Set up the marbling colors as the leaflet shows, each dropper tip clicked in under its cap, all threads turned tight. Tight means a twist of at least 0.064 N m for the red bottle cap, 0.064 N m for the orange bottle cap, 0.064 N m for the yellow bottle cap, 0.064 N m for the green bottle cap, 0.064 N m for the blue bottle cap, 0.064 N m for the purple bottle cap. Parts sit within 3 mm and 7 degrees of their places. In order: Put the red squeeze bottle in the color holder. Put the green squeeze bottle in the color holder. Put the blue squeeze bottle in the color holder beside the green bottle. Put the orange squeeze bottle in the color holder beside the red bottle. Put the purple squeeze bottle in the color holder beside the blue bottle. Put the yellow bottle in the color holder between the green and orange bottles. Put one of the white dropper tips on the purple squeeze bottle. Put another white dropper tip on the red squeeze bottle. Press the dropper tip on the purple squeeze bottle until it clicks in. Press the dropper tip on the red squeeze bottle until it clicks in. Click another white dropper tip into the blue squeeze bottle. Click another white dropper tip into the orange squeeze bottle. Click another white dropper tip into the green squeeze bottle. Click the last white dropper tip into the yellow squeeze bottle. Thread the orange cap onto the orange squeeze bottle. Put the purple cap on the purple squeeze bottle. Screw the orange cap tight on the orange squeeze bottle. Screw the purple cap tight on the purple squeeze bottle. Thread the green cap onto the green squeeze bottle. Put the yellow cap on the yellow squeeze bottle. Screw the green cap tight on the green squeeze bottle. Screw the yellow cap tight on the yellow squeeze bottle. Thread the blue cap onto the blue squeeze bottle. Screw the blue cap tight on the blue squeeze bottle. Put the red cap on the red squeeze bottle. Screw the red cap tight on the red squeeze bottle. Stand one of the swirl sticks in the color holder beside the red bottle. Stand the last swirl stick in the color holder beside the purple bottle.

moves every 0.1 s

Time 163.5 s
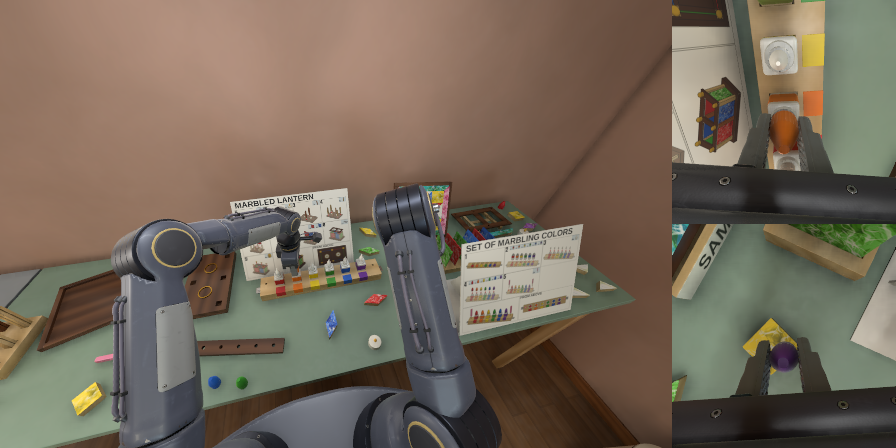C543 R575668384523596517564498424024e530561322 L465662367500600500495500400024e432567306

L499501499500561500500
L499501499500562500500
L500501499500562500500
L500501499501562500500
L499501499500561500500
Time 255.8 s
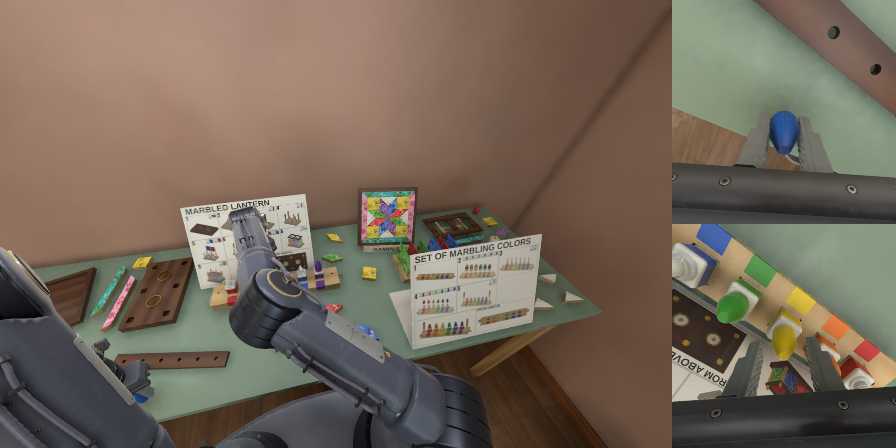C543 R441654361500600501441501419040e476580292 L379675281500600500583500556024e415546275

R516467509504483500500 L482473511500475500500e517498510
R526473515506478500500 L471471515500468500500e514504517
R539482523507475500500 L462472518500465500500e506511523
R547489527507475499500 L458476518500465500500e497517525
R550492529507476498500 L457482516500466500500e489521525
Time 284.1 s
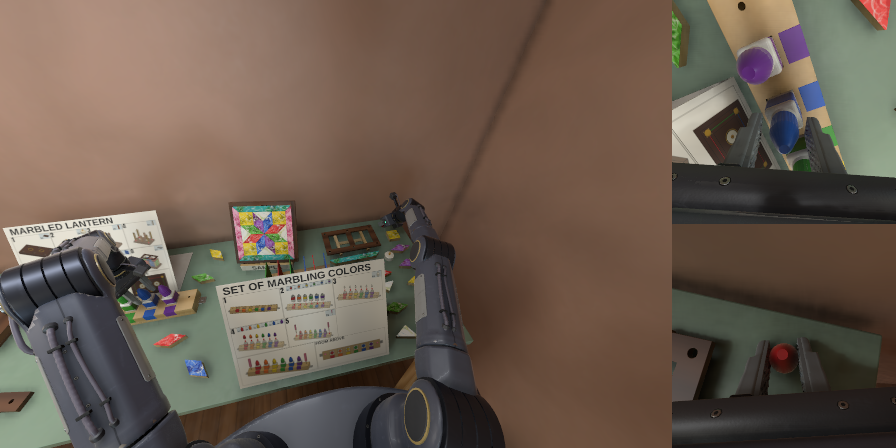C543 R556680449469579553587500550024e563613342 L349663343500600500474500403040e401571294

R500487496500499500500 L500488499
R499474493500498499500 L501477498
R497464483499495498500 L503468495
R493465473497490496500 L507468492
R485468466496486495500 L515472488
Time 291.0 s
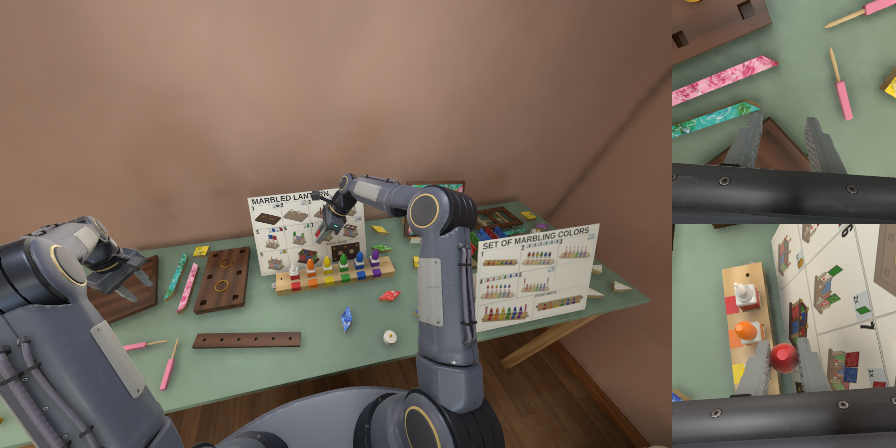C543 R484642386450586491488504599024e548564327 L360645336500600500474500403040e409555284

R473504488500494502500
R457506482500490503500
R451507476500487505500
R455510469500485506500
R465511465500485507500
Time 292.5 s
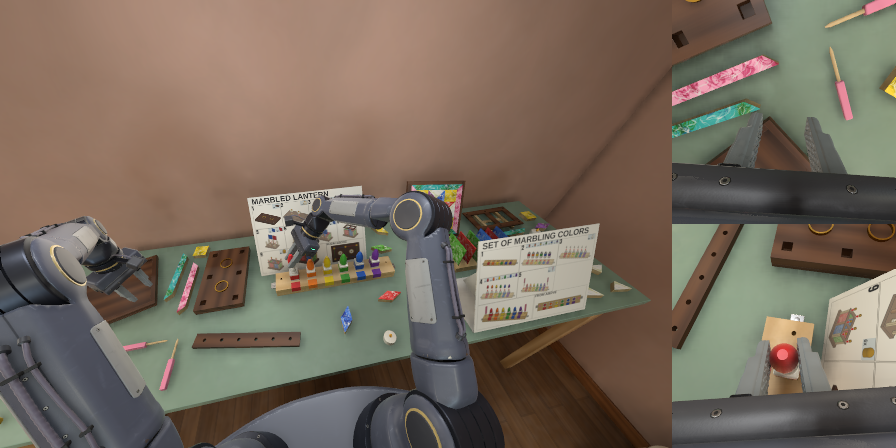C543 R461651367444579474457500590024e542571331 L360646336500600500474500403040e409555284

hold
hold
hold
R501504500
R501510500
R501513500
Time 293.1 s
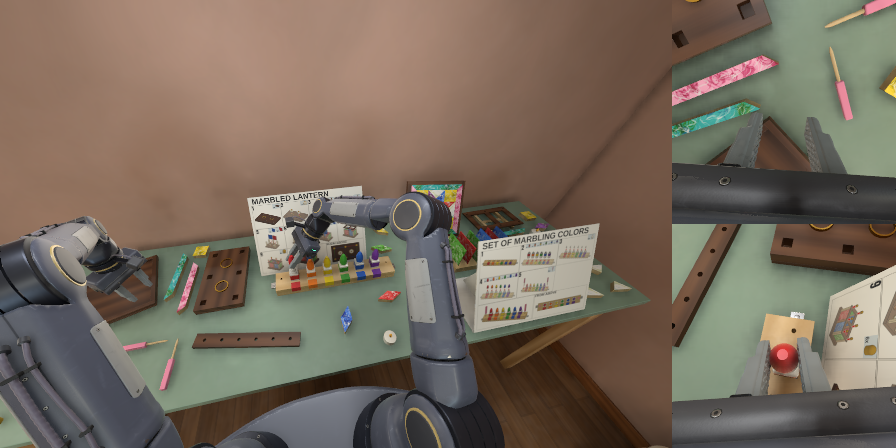C543 R461654367445579474457500590024e542572332 L360646336500600500474500403040e409555284

R501512499
R501509499
R501507499
R501505500
R501504500
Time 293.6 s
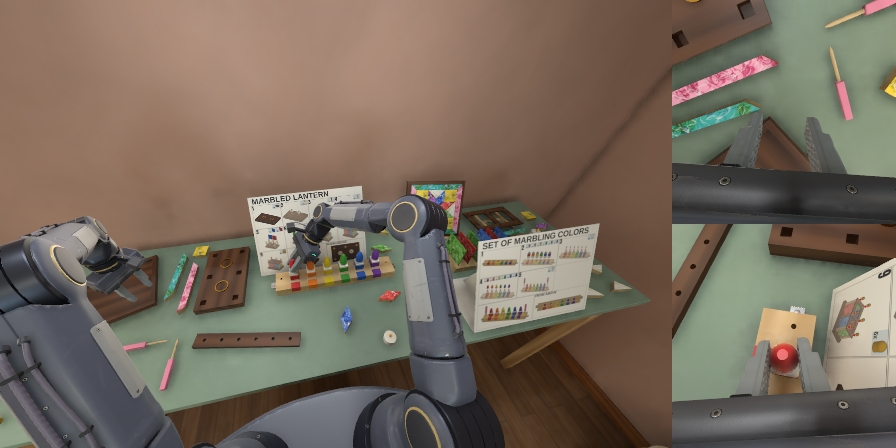C543 R461659367444579473457500590024e542574333 L360646336500600500474500403040e409555284

R502504499
R502506499
hold
hold
R502501499
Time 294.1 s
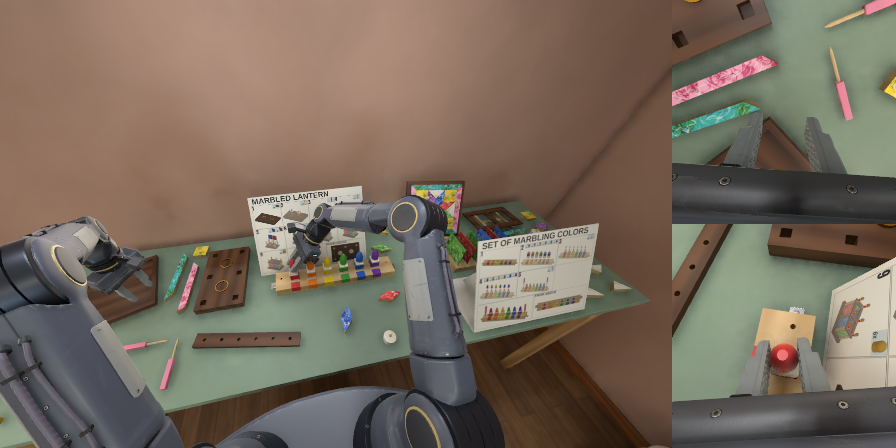C543 R461659368444578474457500590024e542575334 L360646337500600500474500403040e409555285

R502497499
R501496499
hold
R500499498
R501501499
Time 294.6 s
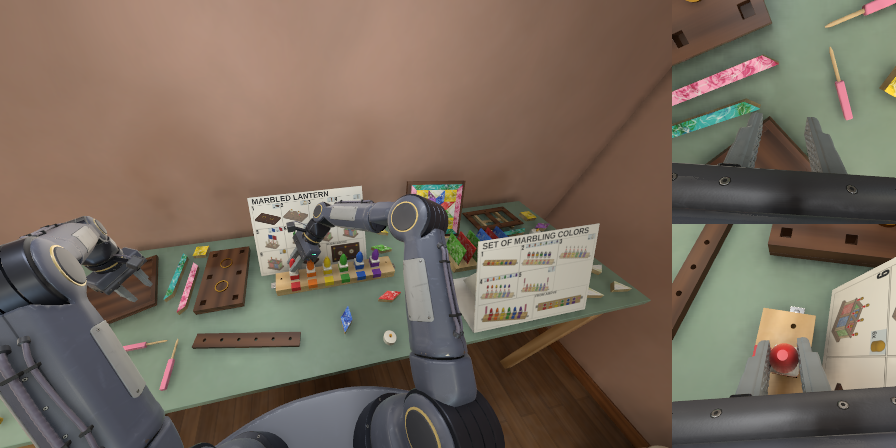C543 R461658367445579474457500590024e542574333 L360645336500600500474500403040e409555284

R501503499
R501504499
R501504499
R501506499
hold
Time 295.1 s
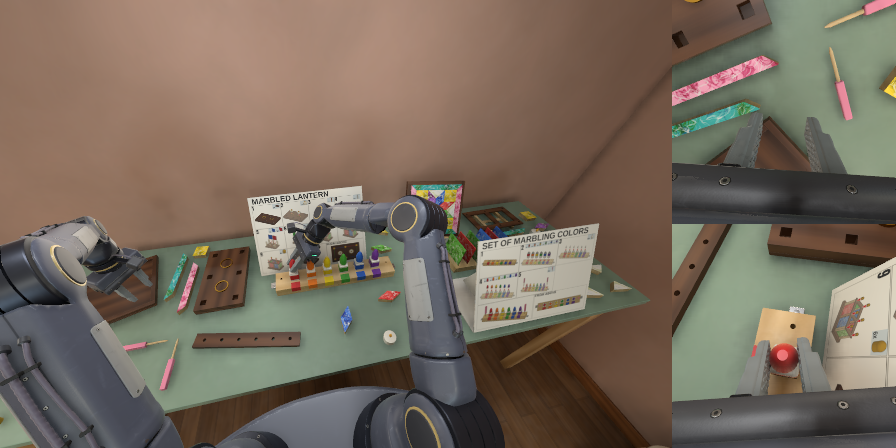C543 R461659368444578474457500590024e542575334 L360646337500600500474500403040e409555284

hold
R501502499
R501498499
R501497499
R500497498
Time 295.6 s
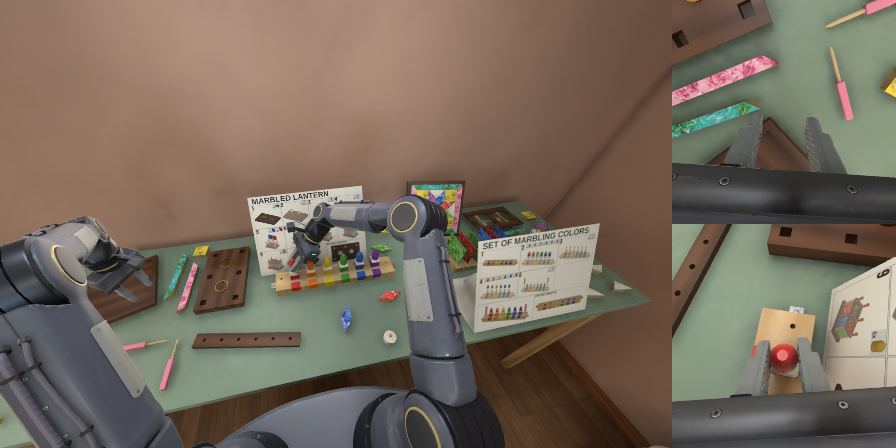C543 R461658368445579474457500590024e542574333 L360646336500600500474500403040e410555284

hold
R501500499
R501502500
R501504500
R501504499
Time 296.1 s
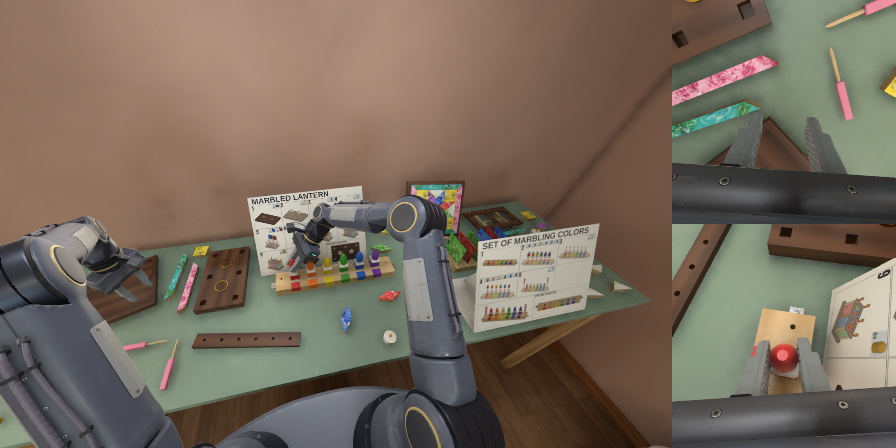C543 R461659368444579473457500590024e542575334 L360645336500600500474500403040e409555284

R502506499
hold
R501501499
hold
hold
R501499499
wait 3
R501500499500500500514
hold
hold
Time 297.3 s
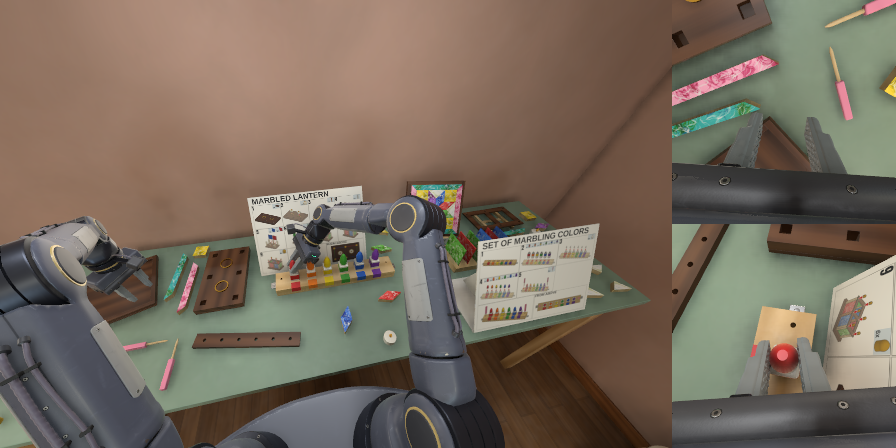C543 R461660367445579474457500590024e542575334 L360646336500600500474500403040e409555284

hold
hold
hold
R501500499502500496500
R502502499507500486500
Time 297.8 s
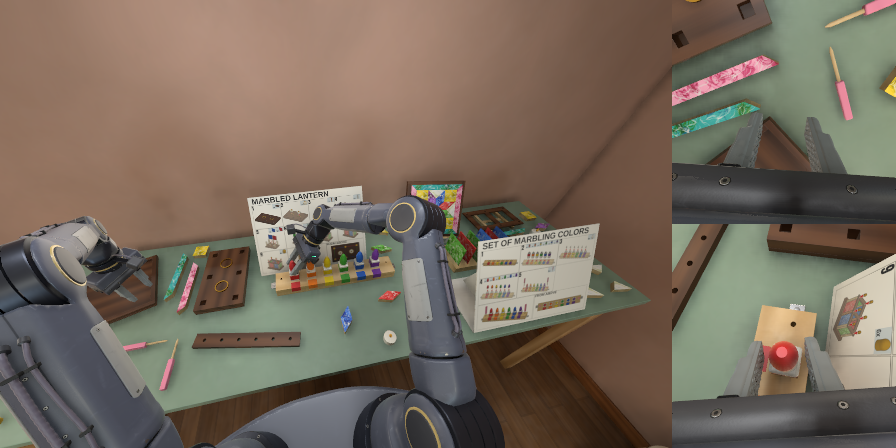C543 R461660367446580474457500590038e541575333 L360646336500600500474500403040e409555284

R502502500511500477500
R502501500513500473500
R504501501514500472500
R505500502514500472500
R504499501513492477500
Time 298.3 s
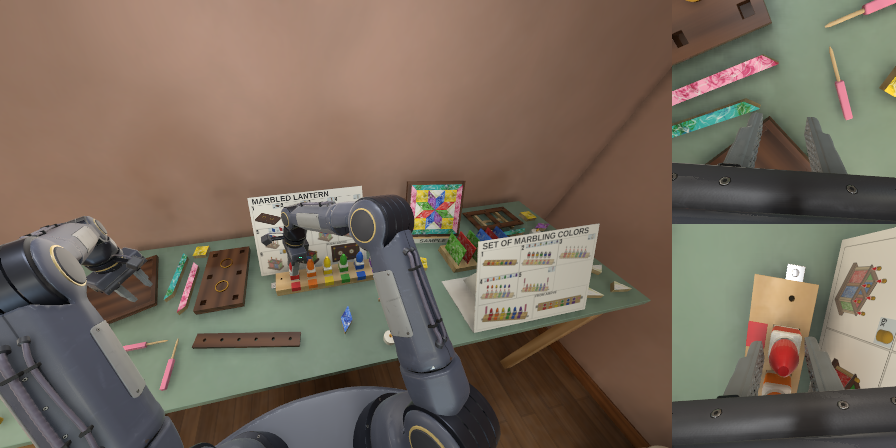C543 R463662368483598492457500590038e519566322 L360646336500600500474500403040e410555284

R503498500508473487500
R502499500503456495500
R503500500500449500500
R502500499500448501500
R501499499500448500500
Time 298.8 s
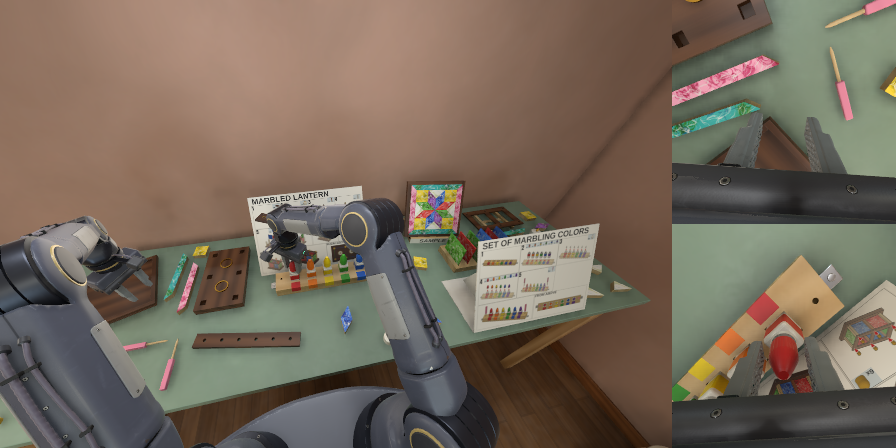C543 R463661368500600500408500539038e517568323 L360646336500600500474500403040e410555284

R500499499500448500500
R500499499500448500500
R502499499500448500500e507506507
R501500499500448501500
R501500499500456501483
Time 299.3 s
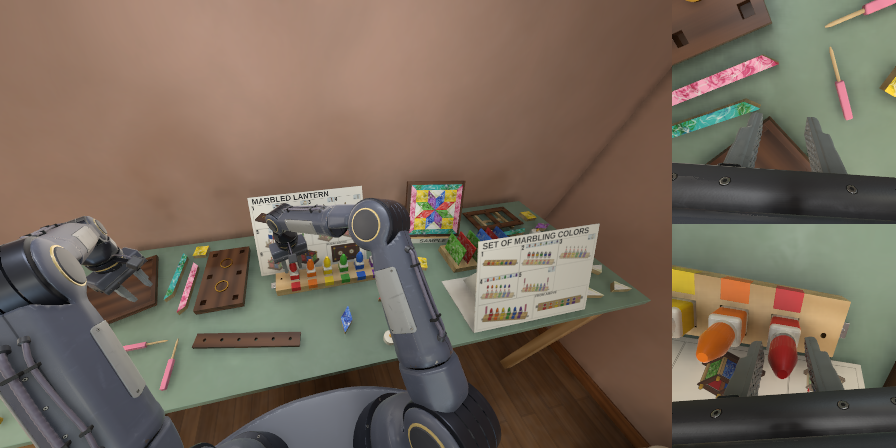C543 R463661368500600500415500448038e522571327 L360646336500600500474500403040e410555284

R501500499500475500500
R501499499
hold
R501499499500500500494
hold
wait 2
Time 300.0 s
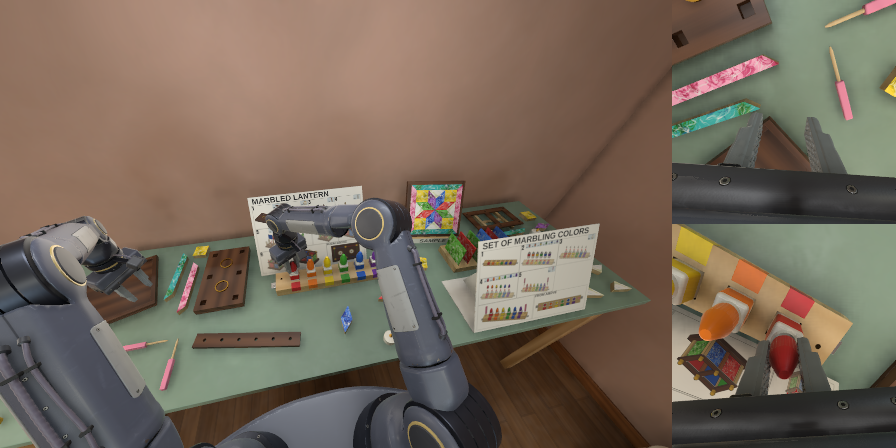C543 R463661368501600500429500430024e523572328 L360646336500600500474500403040e410555284

R501499500500525501500
R501499500500549501500
R501499499500561500500
R501499499501559500500
R501499499501561500500
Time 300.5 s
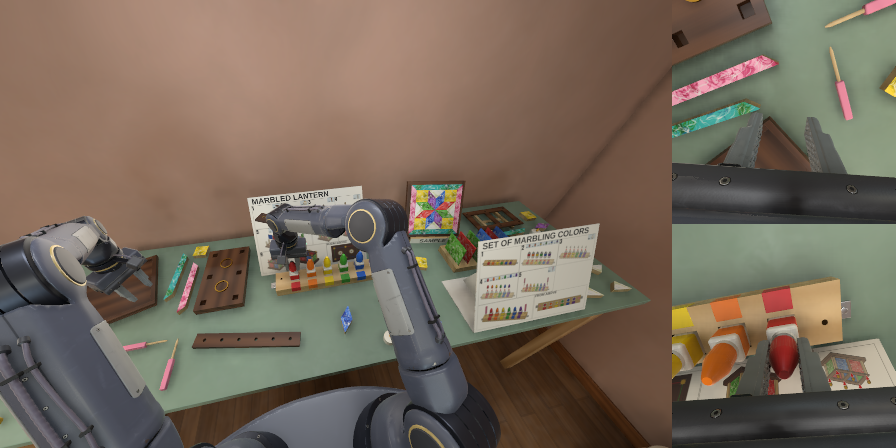C543 R463661369500600500400500501024e519569325 L360646336500600500474500403040e410555284

R501499499500560500500
R501499499500561501500e485495489
R501500499500561501500
R501499499500560500500
R501499499500561500500
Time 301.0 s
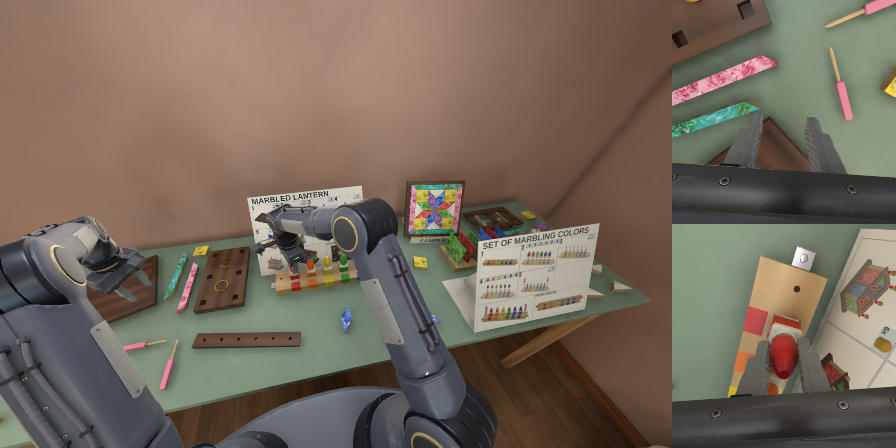C543 R463661369500600500455500589024e513566319 L360645336500600500474500403040e410555284

R500499499500561500500
R501499499500560500500
R501500499500561501500
R501500499501562501500
R501500499500560500500
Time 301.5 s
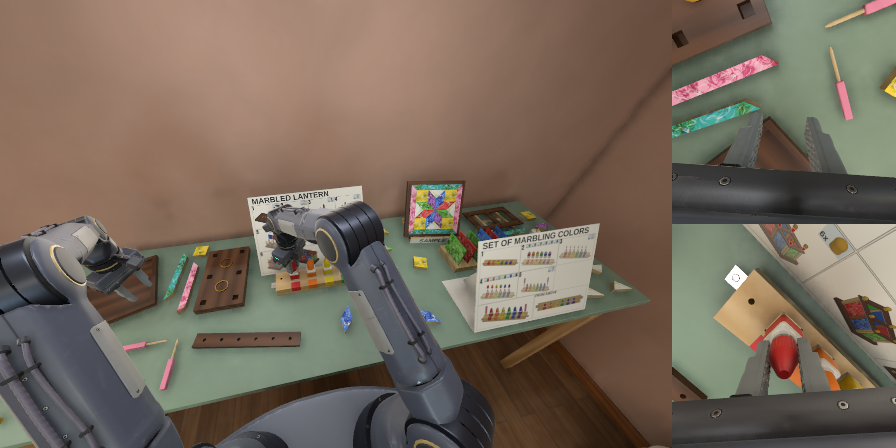C543 R463662369500600500550500587024e506565314 L360645336500600500474500403040e410555284

R501499499500561500500
R501499499500560501500e483502488
R501499499501560501500
R500500499500561500500
R500500499500560500500
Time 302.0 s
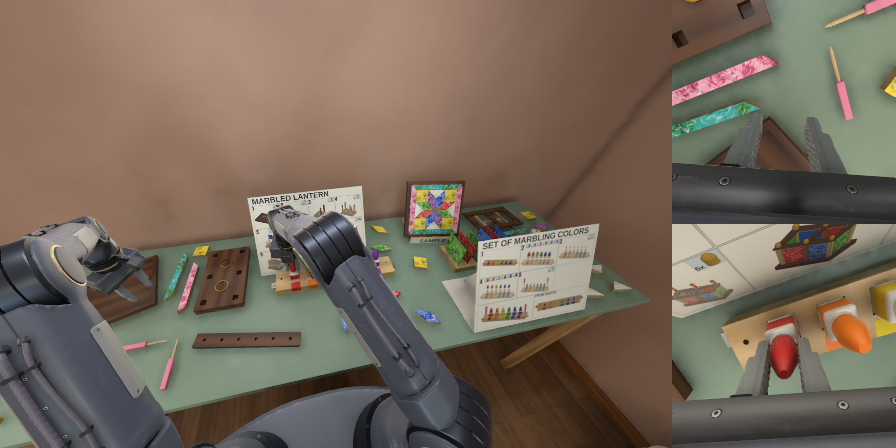C543 R463662369500600500599500484024e497566308 L360646337500600500474500403040e410555284

R501500499500561501500
R501499499501561501500
R501499499501560500500
R501499499500560500500
R501499500500560501500
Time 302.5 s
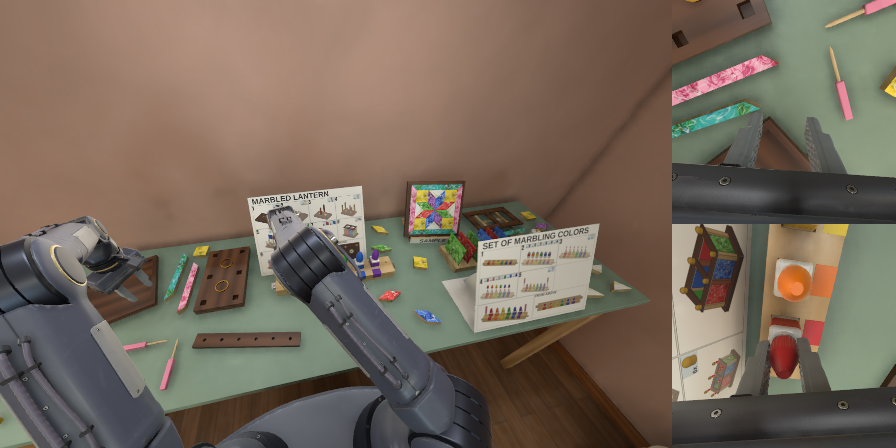C543 R463662368501600500529500404024e490569303 L360646337500600500474500403040e410555284

R501500499500560501500e485511491
R501500499501561500500
R500499499501560500500
R501499499500560500500
R501499500500557501500
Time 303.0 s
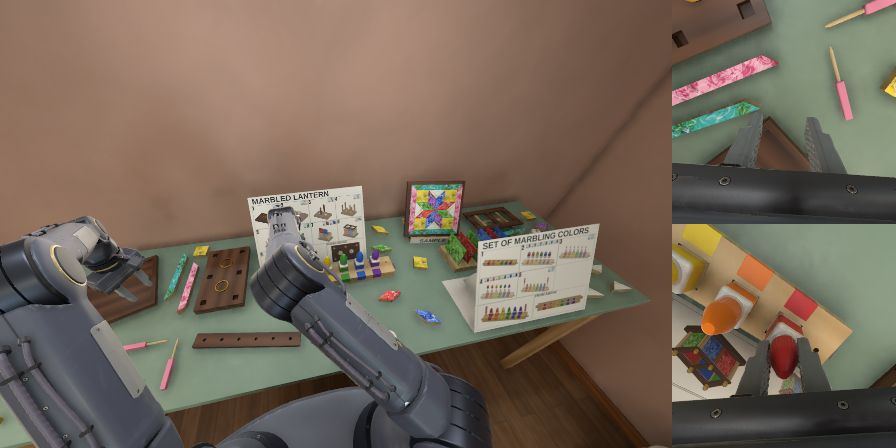C543 R463662369500600500429500430024e483574298 L360646337500600500474500403040e410555284

R501500499500536500500
R501500499500514500500
hold
hold
R501499500500500501510
R501499499500500501509
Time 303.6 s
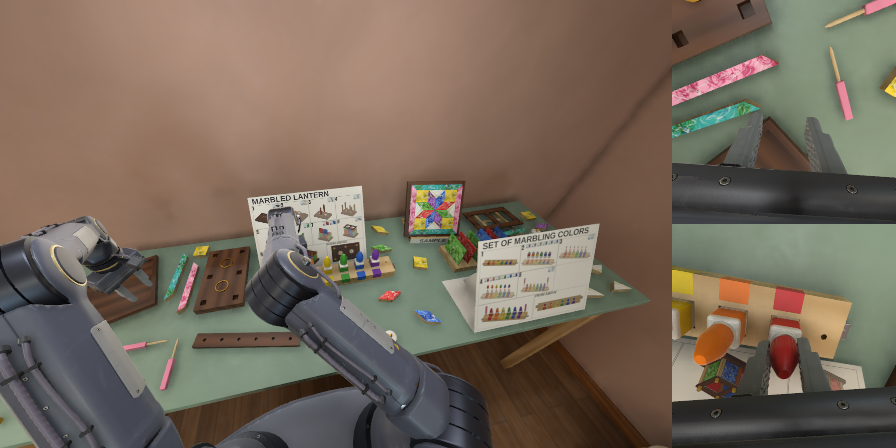C543 R463662369500600500410500456024e481576297 L360646337500600500474500403040e410555284

hold
hold
hold
R501499500
R501499500500496500500
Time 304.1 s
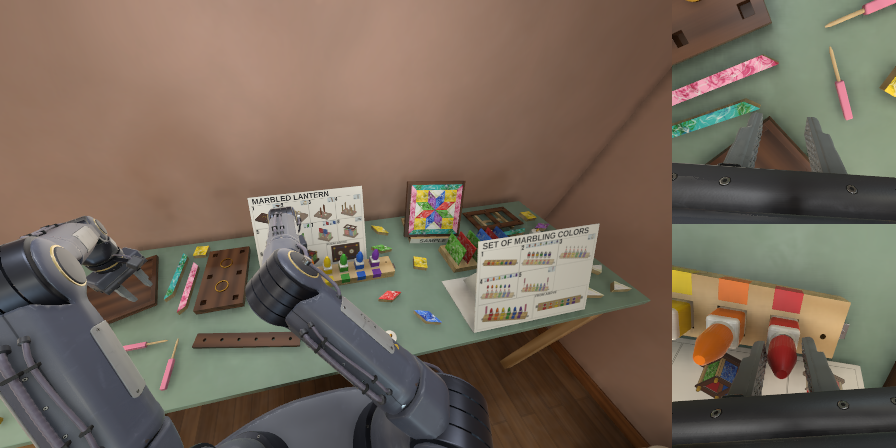C543 R463662369500600500410500456033e482575297 L360646337500600500474500403040e410555284

R502499499500477500500
R502499499500456500500e506495505
R502499500500444500500
R501499499500443500500
R501499499500444500500
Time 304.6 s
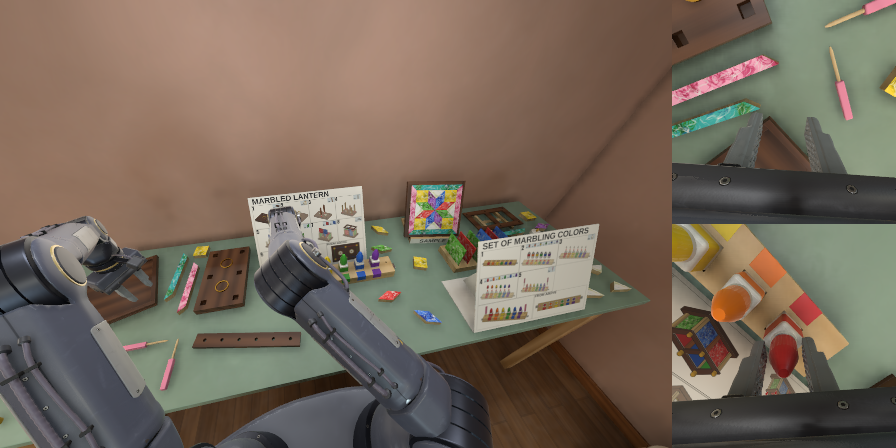C543 R463662369500600500463500407033e485572300 L360646337500600500474500403040e410555284

R501499499500443500500
R501499499500443500500
R501499500500443501500
R501499499500443500500e511495509
R502499499500442500500
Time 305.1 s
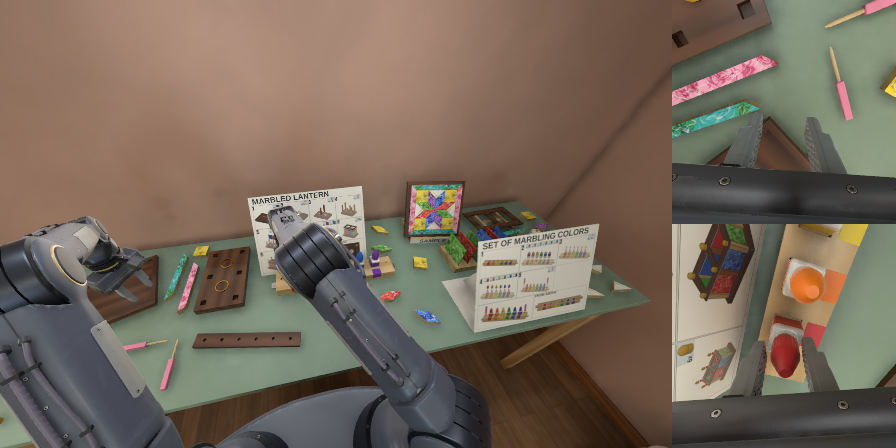C543 R463662369500600500552500415033e492568305 L360646337500600500474500403040e410555284

R501500499500442500500
R501499500500443500500
R501499499500443500500
R501499499500444500500
R502500499500444500500
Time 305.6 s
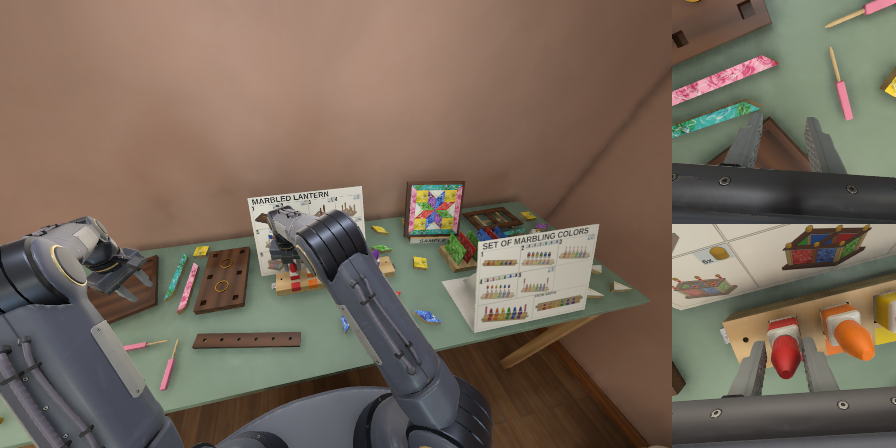C543 R463662369500600500599500513033e500566310 L360646337500600500474500403040e410555284

R501499499500443500500e512501510
R501499499500444500500
R501499499500444500500
R502499499500442500500
R502500499500442500500
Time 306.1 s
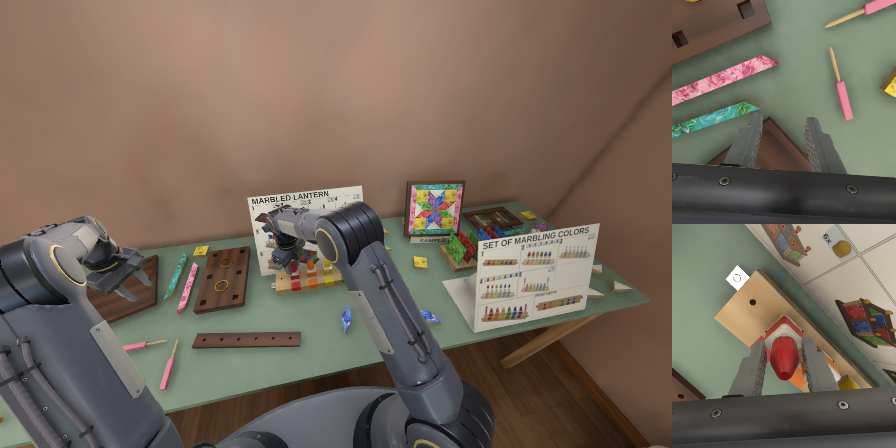C543 R463662369500600500539500592033e507565315 L360645336500600500474500403040e410555284

R501500499500443500500
R501499499500443500500e510503510
R501499499500443500500
R501499499500442500500
R501499500500442500500
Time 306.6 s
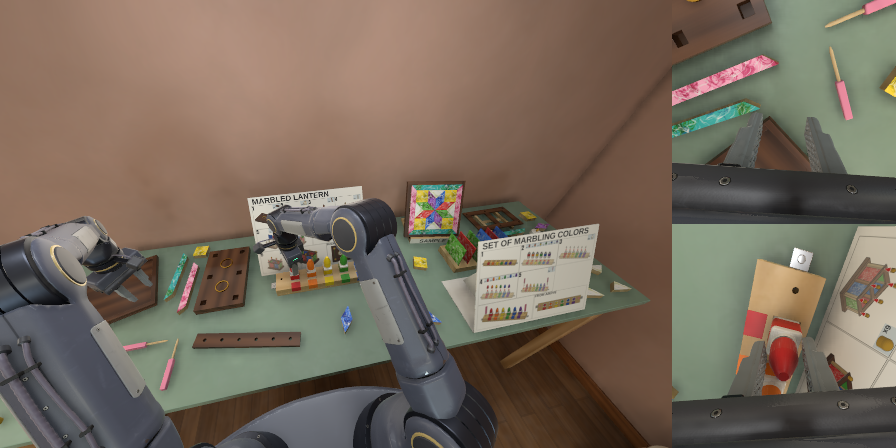C543 R463662368500600500440500580033e514566321 L360646336500600500474500403040e410555284

R501499500500443500500
R501500499500443500500
R501500499500442500500
R501499499500443501500
R501499499500446501488
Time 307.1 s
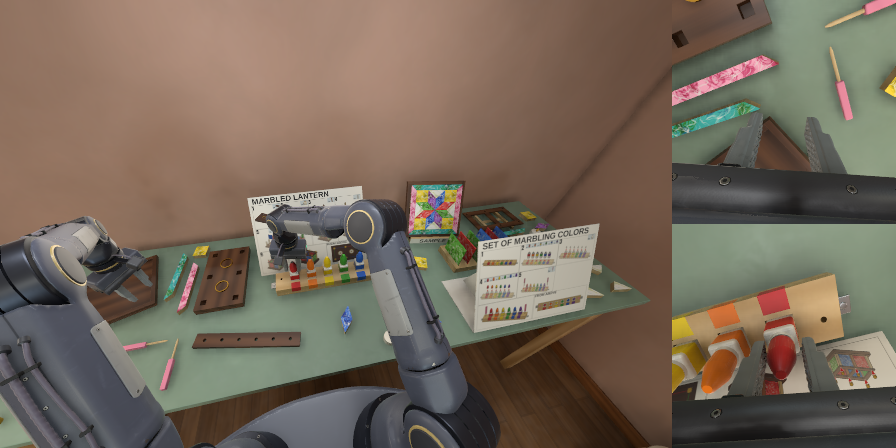C543 R463662369500600500400500499033e520570326 L360646336500600500474500403040e410555284

R502499499500465500500
R501500499500486500500
hold
R501499499500500501494
hold
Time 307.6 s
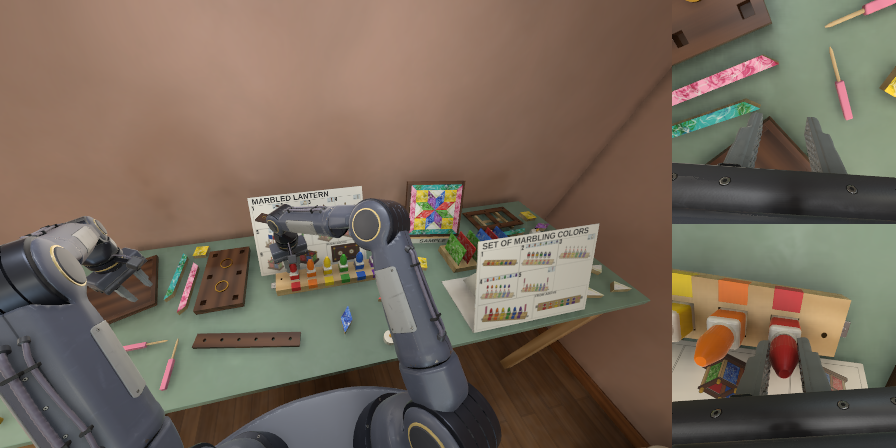C543 R463662369500600500409500459024e522571327 L360646336500600500474500403040e410555284

hold
R501500499500525500500
R501500499500549500500
R501500499500560500500e485493489
R501500499500561500500
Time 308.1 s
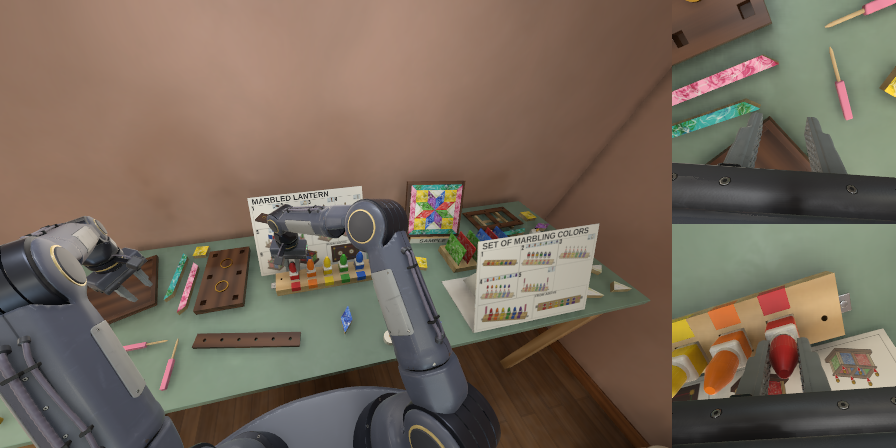C543 R463662369500600500401500513024e519569325 L360646336500600500474500403040e410555284

R500500499500562500500
R500500499500560500500
R500500498500561500500
R500500498500561500500
R500500499500560501500
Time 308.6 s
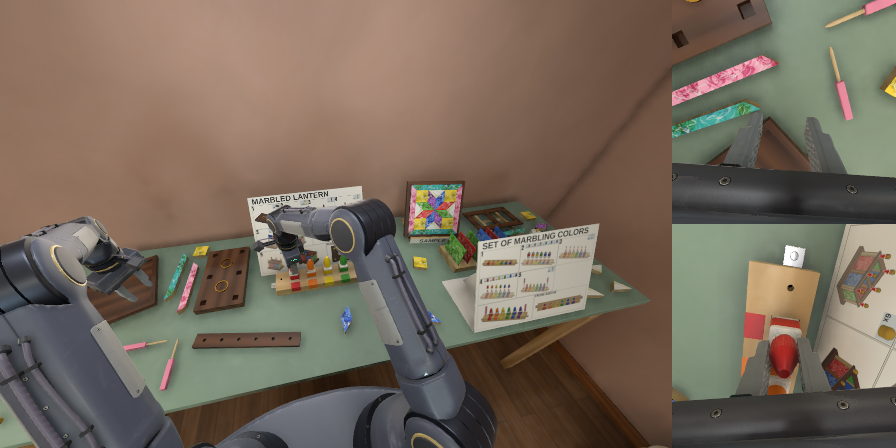C543 R463662369500600500468500595024e511566319 L360646336500600500474500403040e409555284

R500500499500559501500
R500500499500560501500
R500500499500561500500
R500500499500560501500e483501488
R500500499500560501500
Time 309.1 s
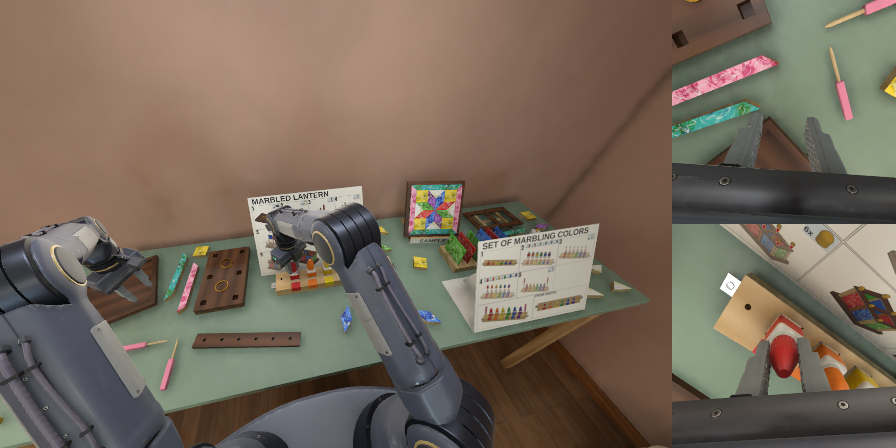C543 R463662369500600500569500572024e504565313 L360646337500600500474500403040e410555284

R500500499500560501500
R500500499500561501500
R500500499500560501500
R500500499500560501500
R500500499500561501500
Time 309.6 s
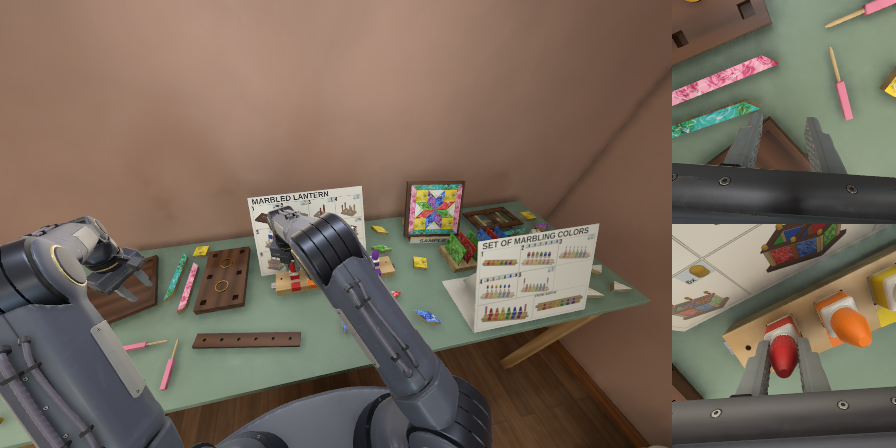C543 R463663369501600500596500471024e496567308 L360646337500600500474500403040e410555284

R500500499500561501500
R500500499500561501500e484508489
R500500499500561501500
R500500499500561501500
R501499499500560501500
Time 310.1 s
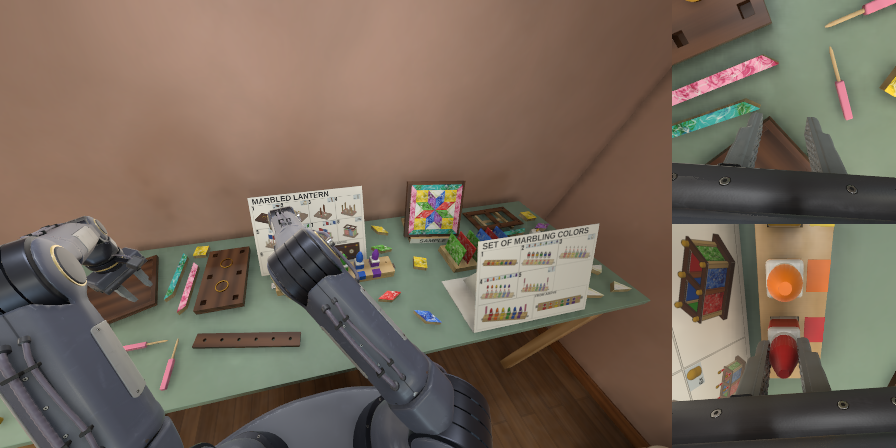C543 R463663369500600500528500404024e489570302 L360646337500600500474500403040e410555284

R501499499500552500500
R501499499500544500500
R501500499500532500500
R501500499501525500500
R501499499500520501500
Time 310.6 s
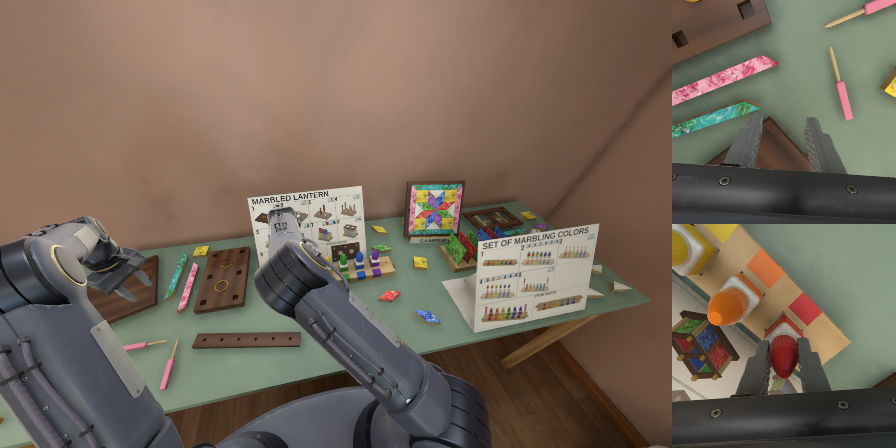C543 R463663369500600500451500413024e484573299 L360646337500600500474500403040e410555284

R500499499500518501500e495506498
R500499499500514501500
R500500499500510500500
R501499499500499500500
hold
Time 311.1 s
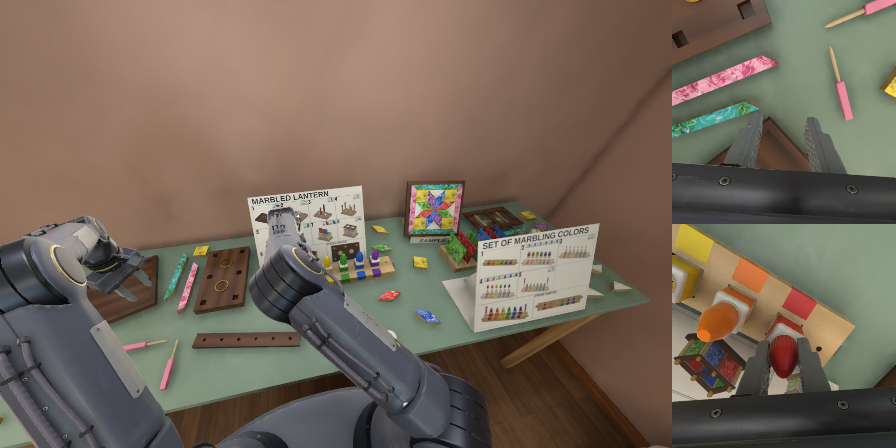C543 R463663369501600500432501427024e483574298 L360645337500600500474500403040e410555284

hold
hold
hold
R501499499500500500516
hold
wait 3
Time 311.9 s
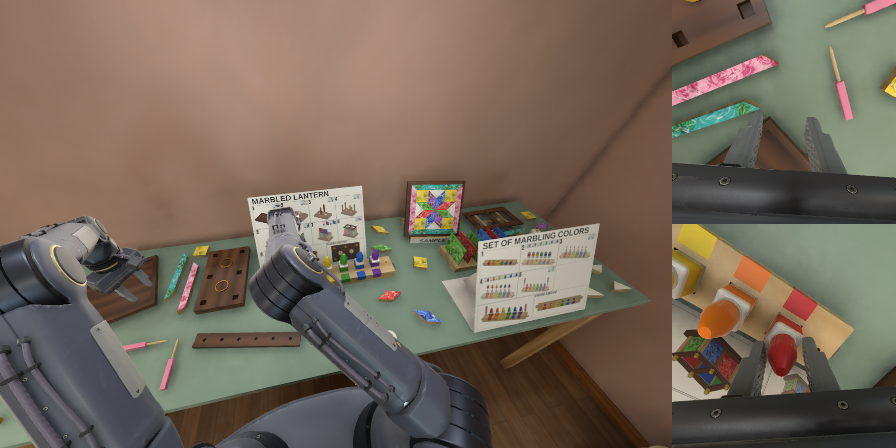C543 R463662369501600500433501425034e483574298 L360645337500600500474500403040e410555284

hold
hold
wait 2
R502487499 L498503493501497497490
R502475499 L493508487502494493500
R502469500 L488513480502491488500
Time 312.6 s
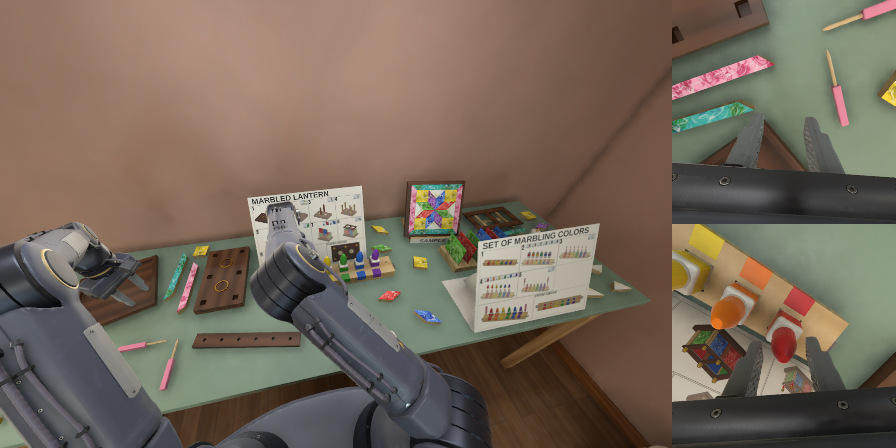C543 R463656368500600500433500425040e484572297 L358648333507600502480503402031e407556283

R503471500 L485516476502488485500
R502475500 L484517473502487483500
R500479499 L484518472501487483500
R500487498 L483518471500486482500
R500495499 L483517472500487482500
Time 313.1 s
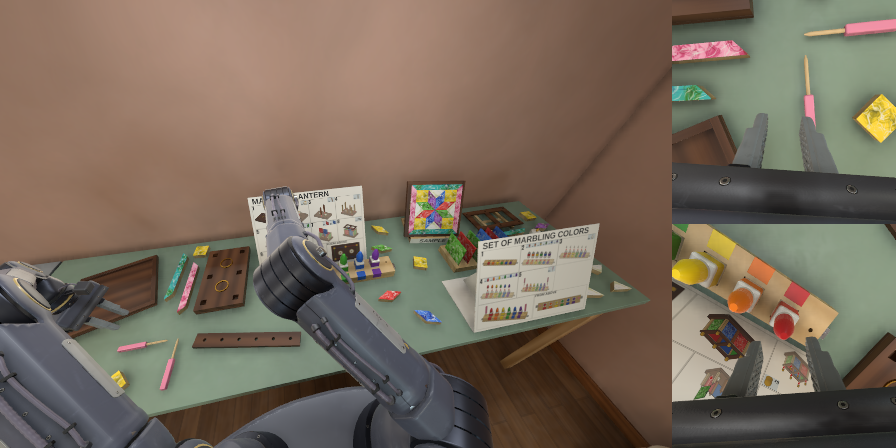C543 R464646369500600500433501425040e487567296 L349658319536593508506506400030e391568280

L483516473499488483500
L485515474498489484500
L490511481498492487500
L493508485499494491500
L497504493500497496500
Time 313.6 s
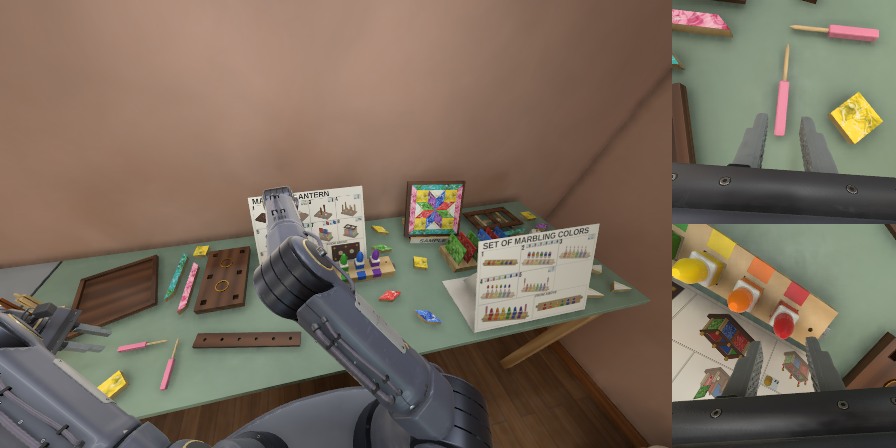C543 R464646369501600500434500425040e487567296 L342664309555582513522501403030e378585276

L500500497500499499500
hold
hold
L501499499500500500500
hold
